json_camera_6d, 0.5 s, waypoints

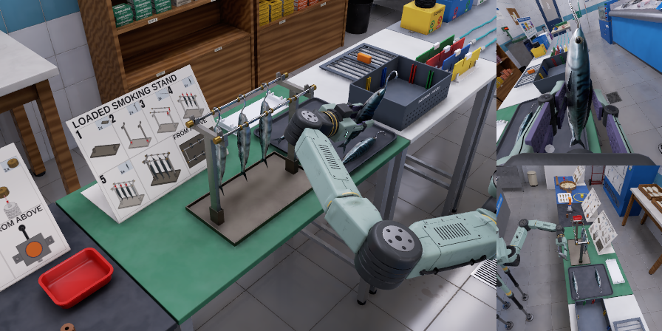R 293 -124 1298, 69 -17 70, 59 68 -43, 39. Base. Camera 947, -2 -79 -61
{"arm": {"position": [0.293, -0.124, 1.298], "rotation": [0.408, -0.712, -0.572, 0.595, 0.682, -0.425], "gripper": 0.039}, "base": [0.000, 0.000, 0.000]}

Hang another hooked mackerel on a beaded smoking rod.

{"arm": {"position": [0.177, -0.023, 1.289], "rotation": [-0.096, -0.889, -0.448, 0.838, 0.170, -0.518], "gripper": 0.034}, "base": [0.000, 0.000, 0.000]}
